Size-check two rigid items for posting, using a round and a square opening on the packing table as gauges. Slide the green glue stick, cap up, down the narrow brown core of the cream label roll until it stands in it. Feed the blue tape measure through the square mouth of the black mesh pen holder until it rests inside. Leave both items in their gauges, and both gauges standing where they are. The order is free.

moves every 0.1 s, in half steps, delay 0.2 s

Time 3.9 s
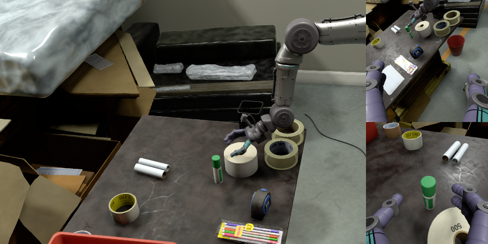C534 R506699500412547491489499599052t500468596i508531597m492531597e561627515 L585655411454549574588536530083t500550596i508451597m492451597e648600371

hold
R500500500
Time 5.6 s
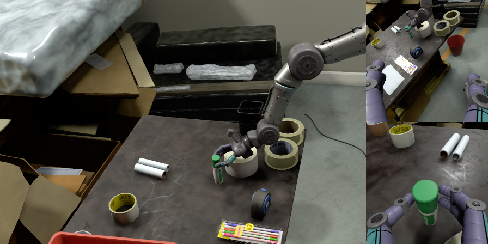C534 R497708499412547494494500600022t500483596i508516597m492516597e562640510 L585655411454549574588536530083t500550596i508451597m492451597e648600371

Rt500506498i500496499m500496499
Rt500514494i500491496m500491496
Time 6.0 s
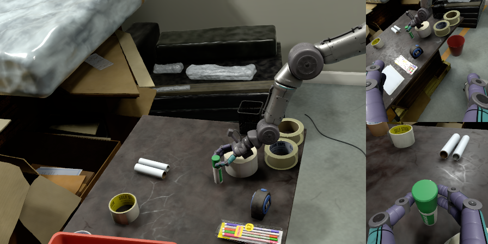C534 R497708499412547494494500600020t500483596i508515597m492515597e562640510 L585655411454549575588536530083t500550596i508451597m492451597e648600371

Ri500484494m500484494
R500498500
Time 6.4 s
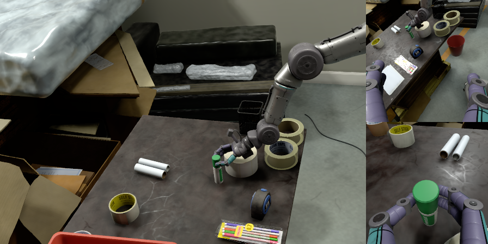C534 R497708499412547494493500600018t500485596i508514597m492515596e562640510 L585655411454549575588536530083t500550596i508451597m492451597e648600371

R503458505499500498500
R507440507497500499500
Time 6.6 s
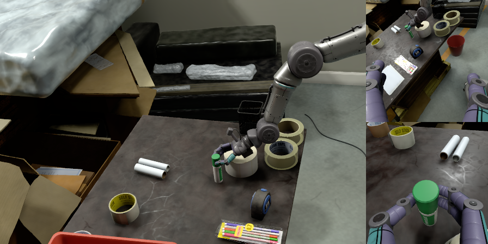C534 R497705500412547494494500600018t500485596i508514597m492515596e561637511 L585655411454549575588536530083t500550596i508451597m492451597e648600371

R516434518490502499500
R529436532483504499500
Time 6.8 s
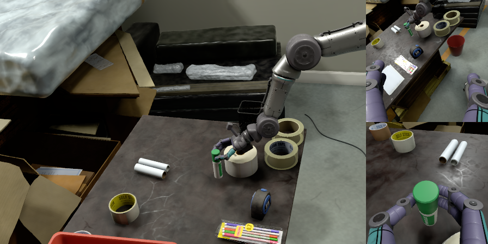C534 R498697501412547493494502600018t500485596i508514597m492515596e561630514 L585655411454549575588536530083t500550596i508451597m492451597e648600371

R542446545476508499500
R551462556472508496500e530458583
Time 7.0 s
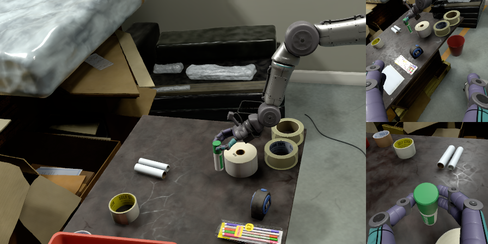C534 R501692504412547492495508600018t500485595i508514596m492514596e562622521 L585655411454549575588536530083t500550596i508451597m492451597e648600371

R553480556470508497500e536480581
R551498553470508497500t500517493i500487495m500487495e539506579
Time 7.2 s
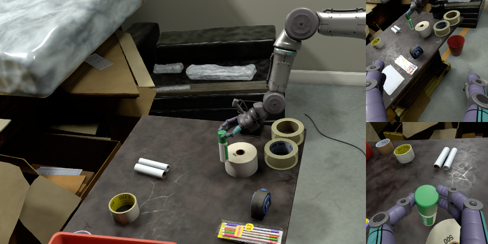C534 R506687510412547490499518598018t500485595i508514596m492514596e565618530 L585655411454549575588536530083t500550596i508451597m492451597e648600371

R542514545477506497500t500514495i500489496m500489496e538516566
R530522533483506499500e524522539
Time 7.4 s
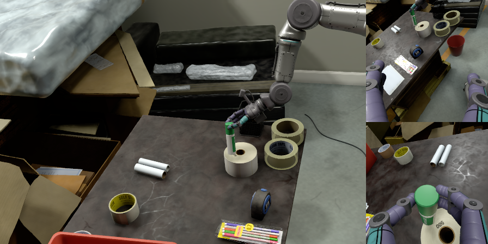C534 R513687517413547487503532595018t500485595i508514597m492514596e569618539 L585655411454549575588536530083t500550596i508451597m492451597e648600371

R518520517490504499500e510516517
R506514506e502512503
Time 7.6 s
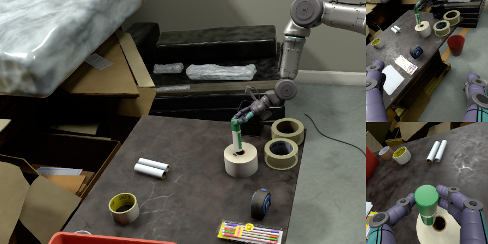C534 R516689519413547486504536593019t500484596i508514597m492514596e572620544 L585655411454549574588536530083t500550596i508451597m492451597e648600371

R501510502e500506500
Re500500500
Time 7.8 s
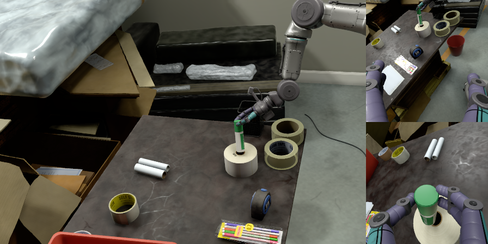C534 R517691520413547486505537593019t500484596i508514597m492514596e572622544 L585655411454549574588536531083t500550596i508451597m492451597e648600371

hold
hold
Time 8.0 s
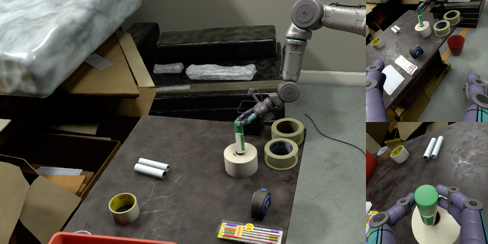C534 R517691520413547486505537593019t500484596i508514597m492514596e572622544 L585655411454549574588536530083t500550596i508451597m492451597e648600371

R498500501503500501500
R498500504504500502500
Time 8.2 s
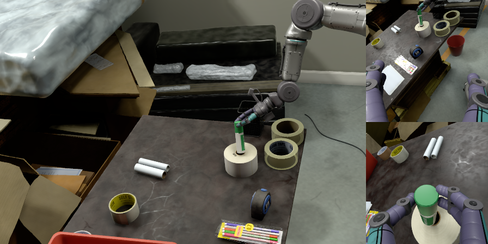C534 R517692520413547486505537593019t500484596i508514597m492514596e572622544 L585655411454549574588536530083t500550596i508451597m492451597e648600371

R498502504
R499504503
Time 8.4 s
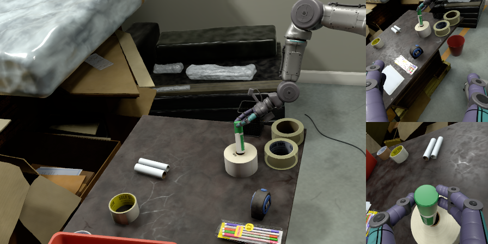C534 R516692521412546487505536593019t500484596i508514597m492514596e572622544 L585655411454549574588536530083t500550596i508451597m492451597e648600371

R501504502503500501500
R501500502506500499500
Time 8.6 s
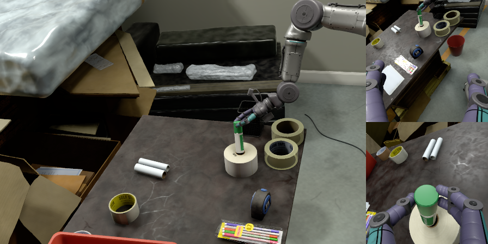C534 R516692521412546487505536593019t500484596i508514597m492514596e572623543 L585655411454549574588536530083t500550596i508451597m492451597e648600371

R500496493516500500500
R498496482527500498500
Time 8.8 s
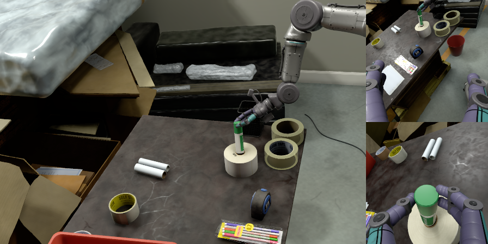C534 R516692521412547488505533594019t500484596i508514597m492514596e572622543 L585655411454549574588536530083t500550596i508451597m492451597e648600371

R501496478531500497500
R500496477532500499500
